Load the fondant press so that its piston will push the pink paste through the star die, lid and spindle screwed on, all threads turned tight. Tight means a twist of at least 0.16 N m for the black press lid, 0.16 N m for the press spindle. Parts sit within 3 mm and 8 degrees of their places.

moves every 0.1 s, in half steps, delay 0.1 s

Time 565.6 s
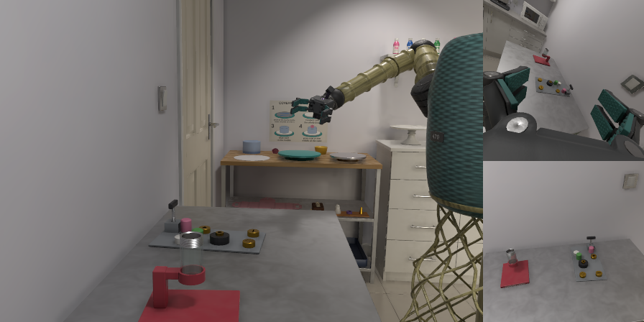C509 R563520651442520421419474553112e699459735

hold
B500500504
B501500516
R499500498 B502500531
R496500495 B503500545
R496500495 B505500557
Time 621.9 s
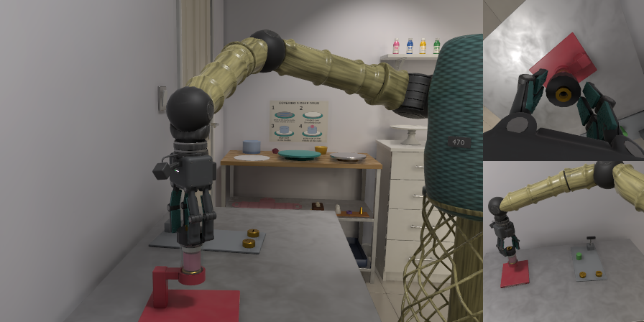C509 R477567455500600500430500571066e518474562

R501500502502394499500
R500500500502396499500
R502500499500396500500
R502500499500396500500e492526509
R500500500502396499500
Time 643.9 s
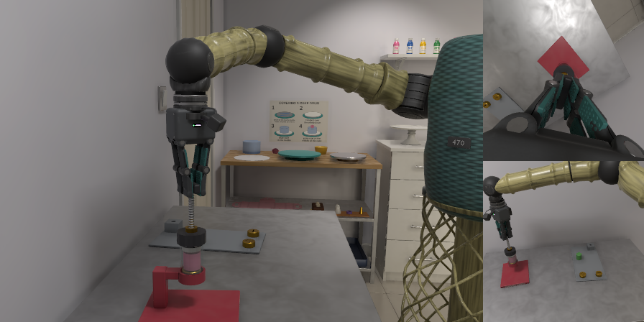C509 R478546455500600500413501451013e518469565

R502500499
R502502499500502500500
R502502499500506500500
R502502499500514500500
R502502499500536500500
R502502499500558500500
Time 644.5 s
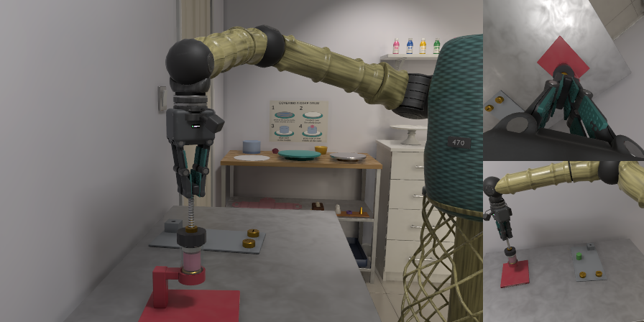C509 R477546455500600500407500464013e518469565

R502502499498566501500
R503504500498568501500
R502502499498570501500
R502502499498570501500
R502502499498570501500
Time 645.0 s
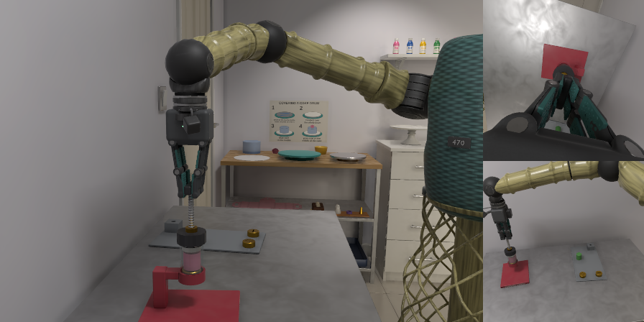C509 R477546455501600500404501528013e519465564

R502502499498570501500
R503502500498570501500
R503502500498570501500
R503502500500568503500
R502502499500570503500
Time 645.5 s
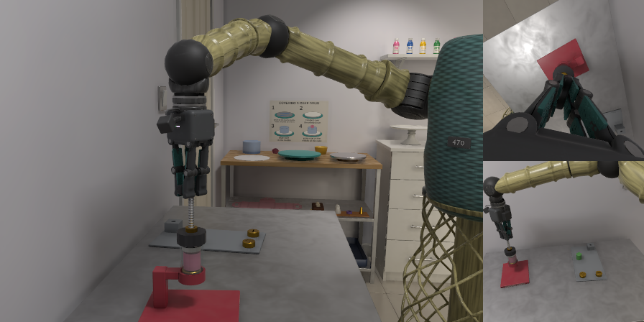C509 R477546455501600500446501584013e521462563

R503502498500570503500
R503502498500568503500
R503500500500568503500
R503500500500570503500
R502502499500570503500
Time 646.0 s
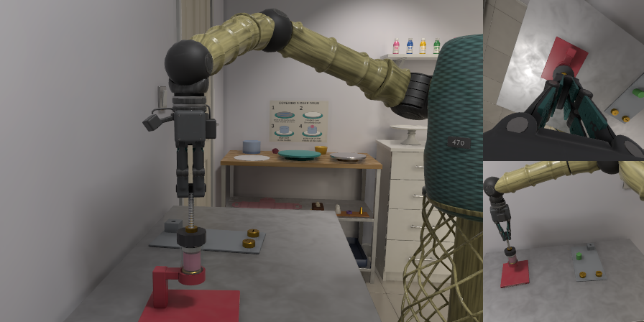C509 R477546455501600499509500600013e523458561

R502502499500570503500
R502502499500570503500
R502502499501570504500
R502502499501570504500
R502502499501568502500
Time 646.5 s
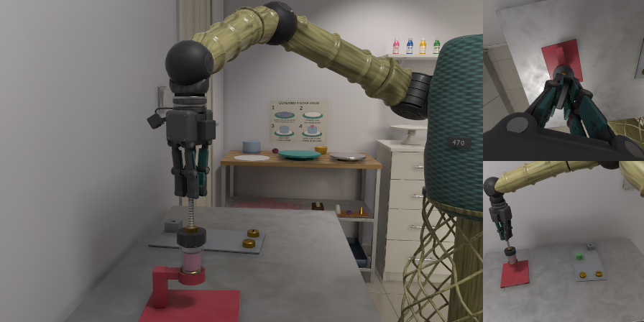C509 R477547455501600499569500573013e525453559

R502502499501566502500
R502502499501546502500
hold
hold
R500500500500500500500
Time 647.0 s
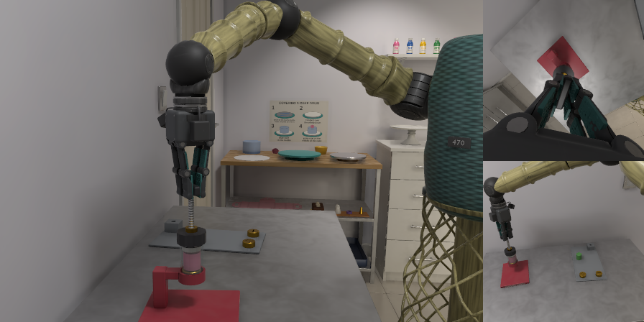C509 R477547455501600499586500551013e527451557

hold
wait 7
R502500499501500502540
R502500499501500502540
R502500499501496502540
R500500500501484502530
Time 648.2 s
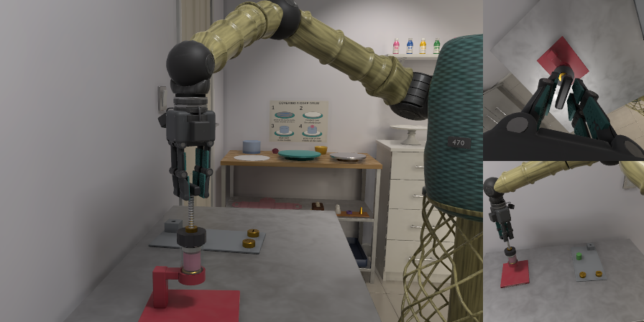C509 R478547455500600500585500552051e527451557

R500500500500450500500
R502500499500416500500
R500500500502400499500
R500500500502396499500
R502500499500396500500
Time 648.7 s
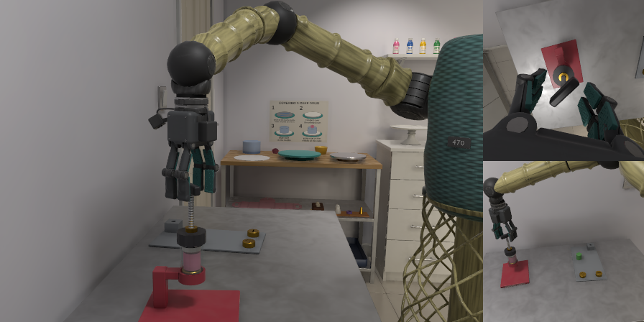C509 R477547455500600500526500596069e524456560

R504500499500396500500
R502498499502396499500
R500500500502394499500
R500502500500396500500
R503500500500396500500
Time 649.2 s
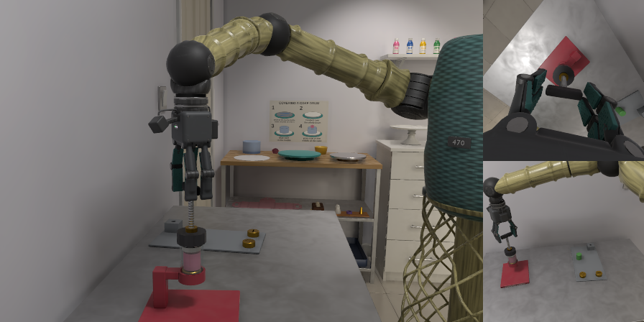C509 R477547454500600500441500581069e520463564

R503500500502396499500
R500500500502398499500
R499500498502396499500
R502500499500394500500
R502498499500406500500
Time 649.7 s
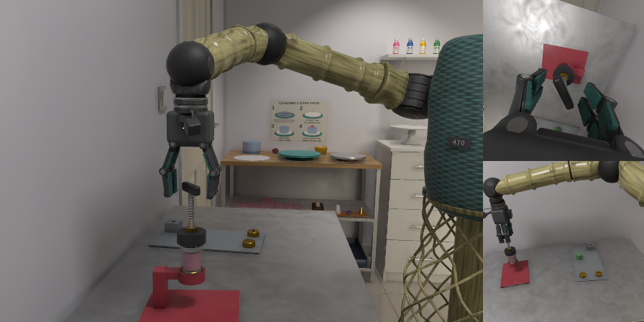C509 R477547455500600500401500485069e518469566

R501500502502428499500
R502500499502454499460
R502500499500478500460
R500498500500496500460
R500498500500506500461
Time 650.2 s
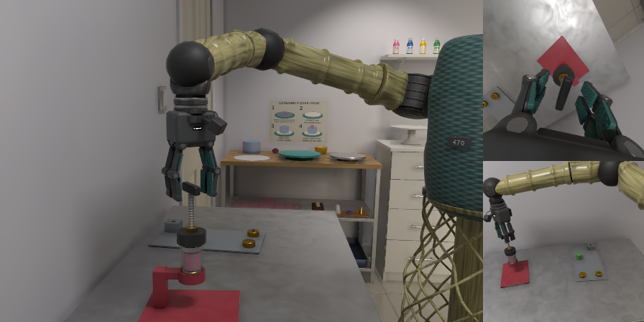C509 R478547455500600500414500449035e517471566

R502500499500524500500e508478494
R502500499500562500500e516458488
R503500500498594501500
R502500499500604503500
R501500502500606500495
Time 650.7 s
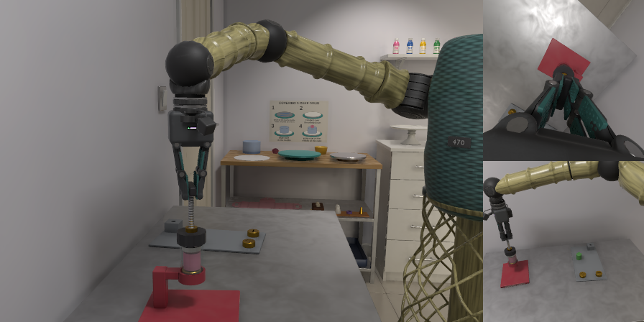C509 R477547455500600500400500509013e520464564

R503500500500604500500
R503500500500604500500
R503500500500604500500
R503500500501604502500e518470484
R503500500501604502500
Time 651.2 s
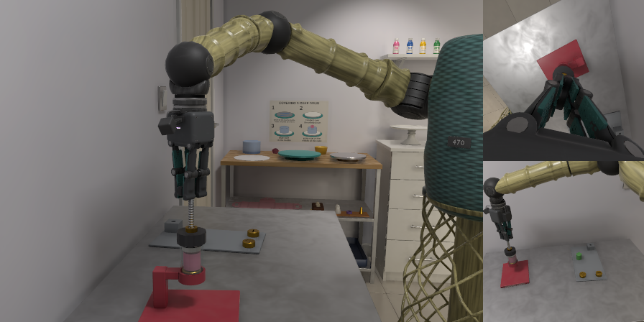C509 R477547455501600499453501588013e523458561

R503500500501606502500
R503500500500606503500
R503500500500604503500
R502500499500606503500
R502500499501606502500e524468476
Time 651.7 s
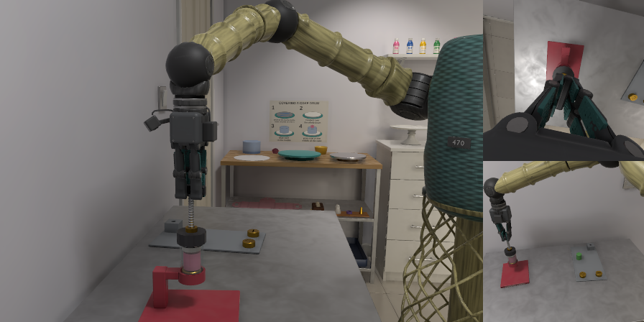C509 R477547455500600499540501592013e527451557

R502500499501590502500e516480482
R502500499501564502540
R502498499501536502540
R502498499501514502540
R502498499500500500535
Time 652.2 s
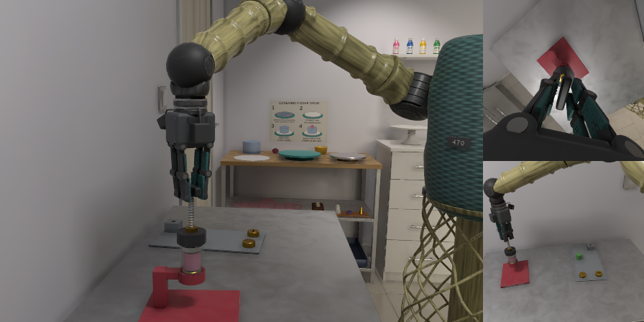C509 R477547455500600500586500551047e530447554

R500500500500490500500
R498500501500458500500
R500500500500420500500
R501500502500398500500
R503500500502394499500
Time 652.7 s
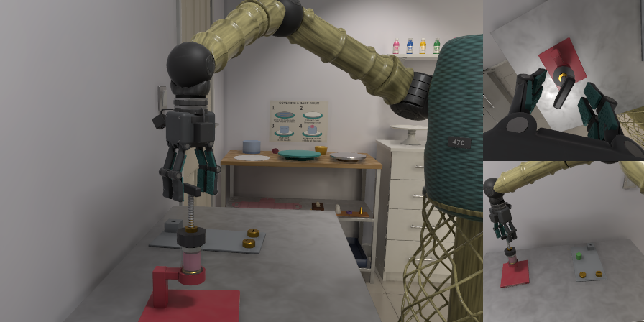C509 R478547455500600500549500587069e527451558

R502500499502394499500
R502502499500396500500
R500500500500396500500
R500500500502396499500
R499500498502396499500
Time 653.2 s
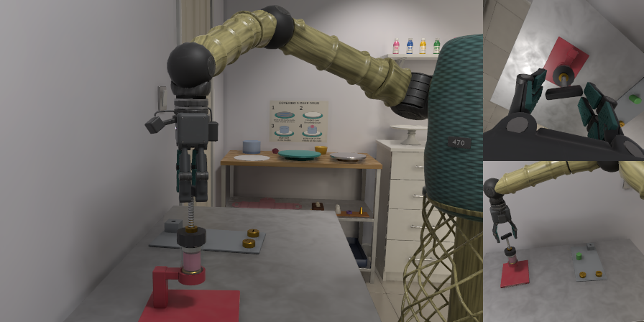C509 R478547455500600500462500592069e522459562

R502500499500396500500
R503500500500396500500
R501498502502396499500
R500500500502396499500
R500500497500396500500
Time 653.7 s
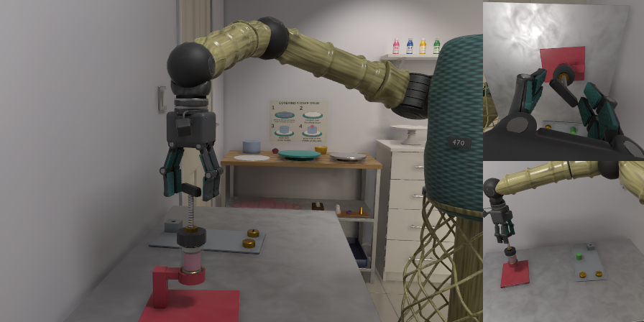C509 R477547455500600500402500518069e519466564

R502502499500402500500
R503500500502424499500
R502498499502450499460
R502500499500474500460
R500500500500492500460
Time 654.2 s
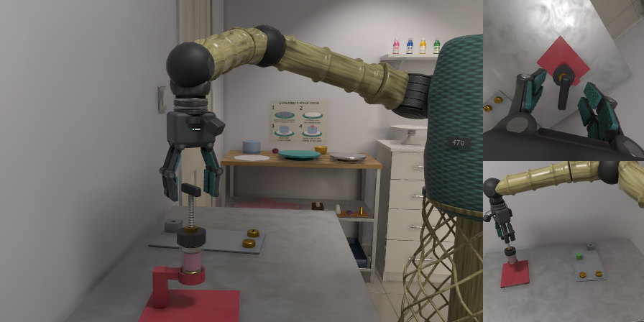C509 R478547454500600500414500449046e518469565

R500500500500498500463
hold
hold
hold
R503500500500500500495
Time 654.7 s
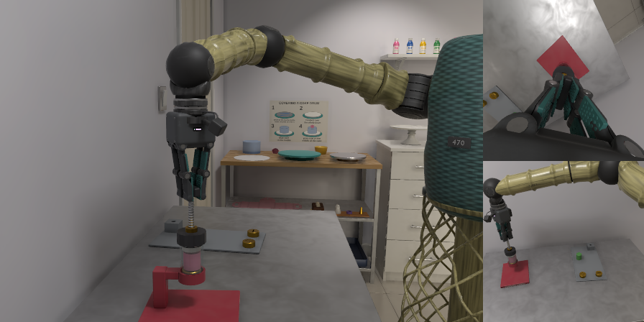C509 R477547455500600500414500449013e518469565

hold
hold
R502500499500506500500
R502500499500516500500e506486495
R500500500500550500500e511472491
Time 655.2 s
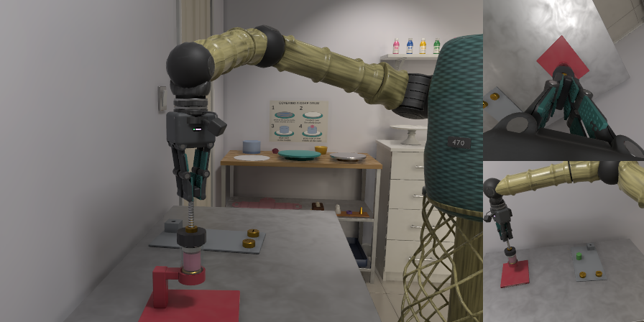C509 R477547455500600500412500453013e518468565

R503500500500586500500
R503500500500602500500
R501500502498606501500
R503500500498606501500
R503500500498606501500
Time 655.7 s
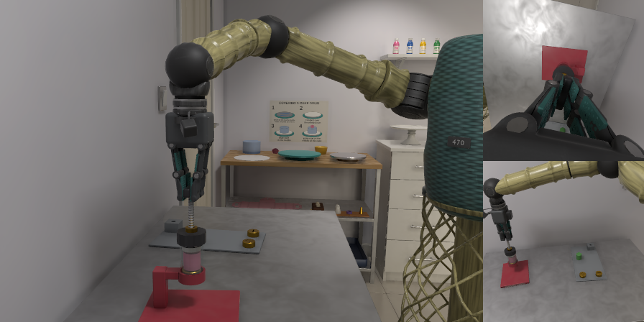C509 R477548455501600500409501541013e521462563

R503500500498606501500e514470489
R503500500500606503500
R503500500500606503500
R503500500498604501500
R503500500500604503500
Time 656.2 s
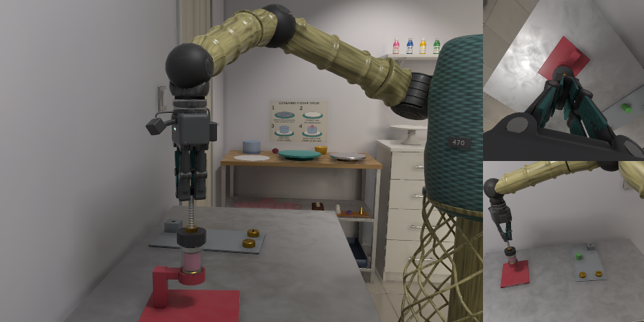C509 R477548455501600499485501599013e525455559

R503500500501608502500
R503500500501610502500
R502500499500610503500e526466475
R502500499500596503500
R502500499501570502500
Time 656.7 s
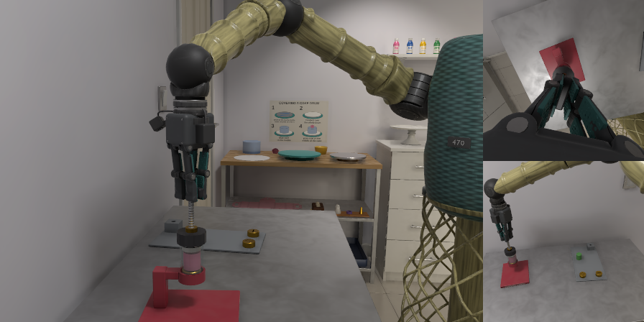C509 R477548455500600499578500562013e530447554

R502498499501542502540
R502498499501518502540
R502498499501502502540
R500500500500494500533
R500500500500466500500
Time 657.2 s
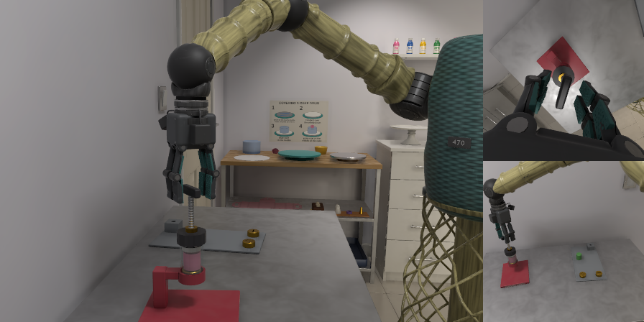C509 R478548454500600500585500553067e531446553

R500500500500426500500
R500500500500398500500
R500500500502392499500
R502500499502392499500
R502500499500394500500e484522515
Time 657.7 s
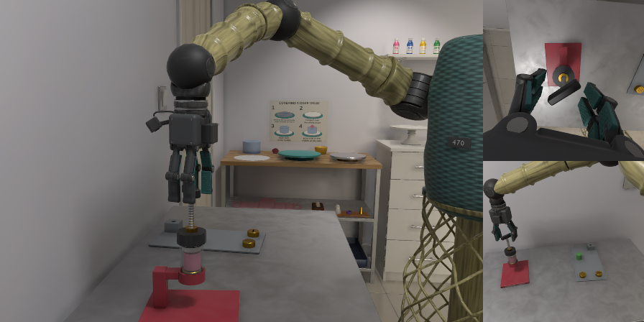C509 R477548454500600500513500599070e526453558

R501500502500396500500
R500498500500396500500
R500500500502396499500
R502502499502396499500
R502500499500396500500
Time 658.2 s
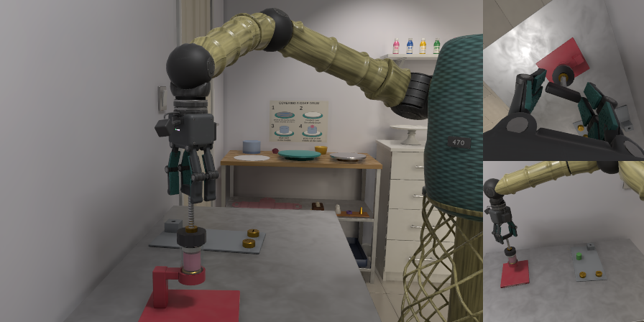C509 R477548455500600500418500557070e522460562

R503500500500396500500
R502498499502396499500
R500502500502396499500
R500502500500400500500
R500500500500422500500
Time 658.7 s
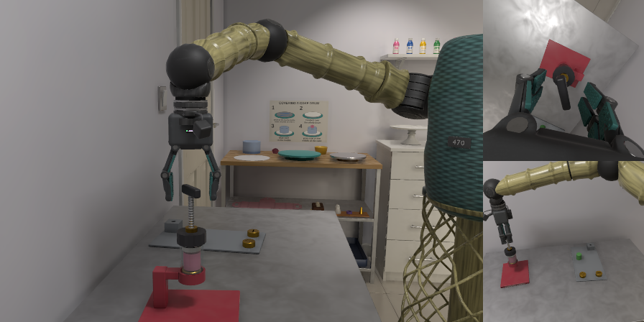C509 R477548455500600500404500473070e519466565

R502498499502446499460
R502498499500472500460
R502500499500490500460
R502500499500502500460
R502500499500516500481
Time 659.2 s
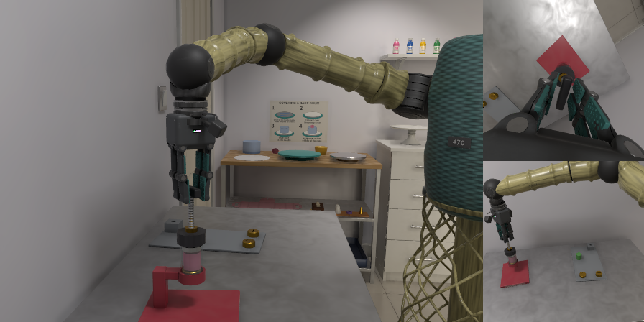C509 R477548455500600500414500450015e518468565

R502500499500552500500
R502500499500586500500e511476491
R503500500498602501500
R503500500498604501495
R503500500500604500500
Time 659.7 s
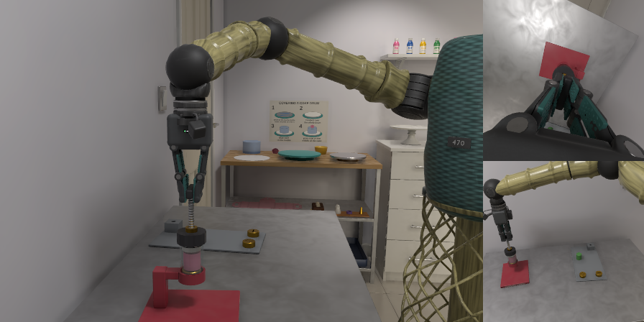C509 R477548455500600500403501523013e521463563

R503500500500604500500
R503500500500604500500
R503500500500604500500
R503500500500604503500
R503500500500604503500
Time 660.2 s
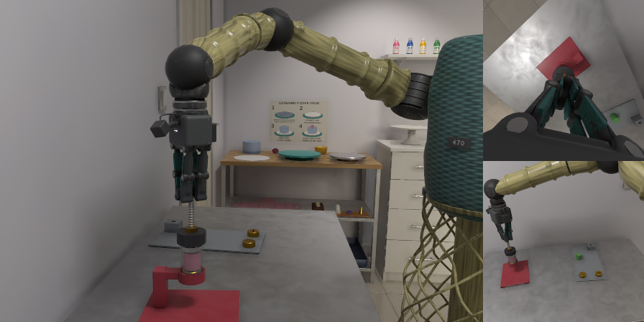C509 R477549455501600499466501594013e524457560

R503500500501606502500
R503498500500608503500
R503498500500608503500e522466480
R502498499501610502500
R502498499501596502500
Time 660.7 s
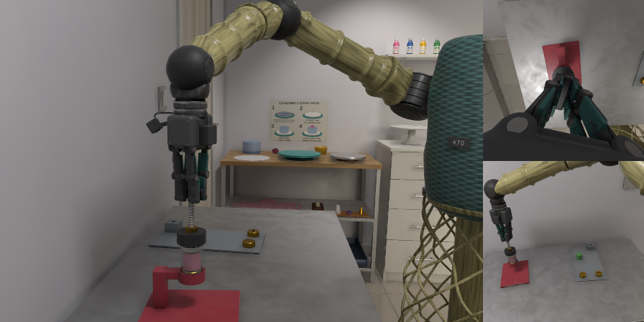C509 R477549455500600500569500572013e529450555

R502498499500568503500
R502498499501542502540
R502498499501518502540
R500498500501504502540
R501498502500500500527
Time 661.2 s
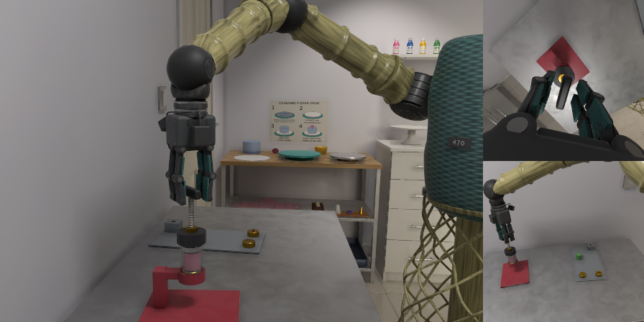C509 R478549454500600500586500551060e531447553

hold
R500500500
hold
hold
hold
R502500499500496500500
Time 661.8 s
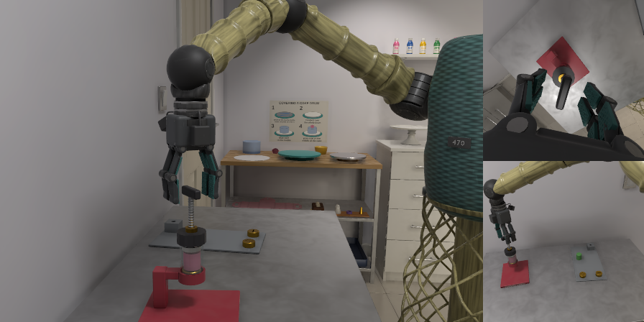C509 R477549455500600500586500552069e531447553

R502500499500484500500
R500500500500448500500
R500500500500410500500e484518518
R500500500500394500500
R502500499500392500500
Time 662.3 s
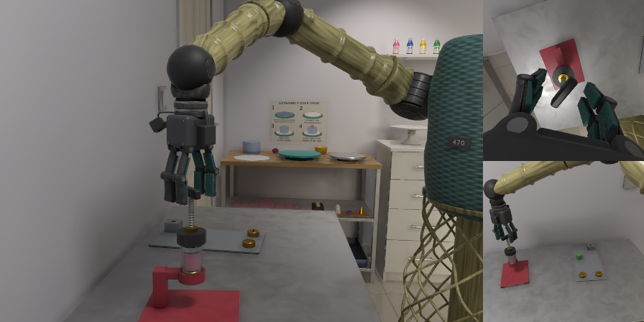C509 R478549454500600499533501594069e528451556

R502500499502392499500
R500500500502394499500
R500500500500396500500
R503500500500398500500
R503500500502396499500
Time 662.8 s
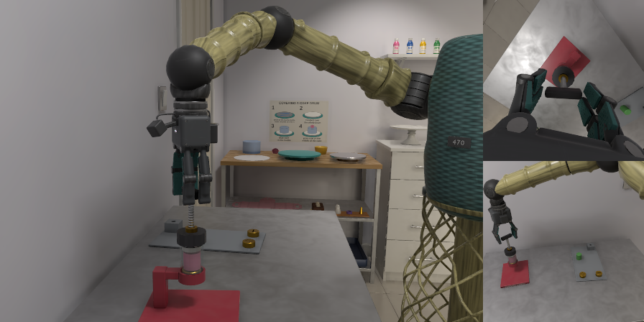C509 R478549455500600500446500584069e523458561

R502500499502396499500
R500502500502396499500
R500500500500396500500
R502500499500396500500e492518506
R502498499502396499500
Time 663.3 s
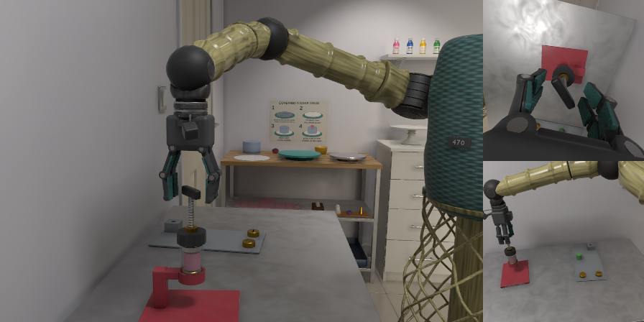C509 R478549455500600500400500491069e520465564

R502498499502410499500
R500500500500434500500
R500502500500460500460
R502500499500482500460
R503500498500498500460
